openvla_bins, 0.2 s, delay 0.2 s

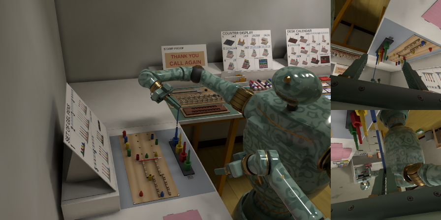R 59 -18 1300, 73 66 -19, 56 -41 72, 5. L 229 214 1015, -37 26 89, -88 22 -43, 80. Base. Camera 901, 5 -85 -53

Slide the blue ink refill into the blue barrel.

128 130 129 128 128 128 0 128 128 128 128 128 128 185 128 128 128
